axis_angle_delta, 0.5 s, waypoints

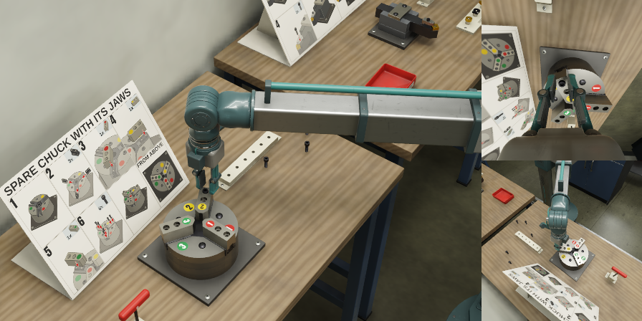R 527 -702 144, -1 0 -100, -13 99 0, 21. Base. Camera 1376 56 1390, -55 -43 -72, -61 79 -1

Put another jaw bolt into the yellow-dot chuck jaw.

position: -14.0 -0.4 -2.3; rotation: 0.01 -0.01 1.00 38.9; gripper: 2.8
base: 0.0 0.0 0.0
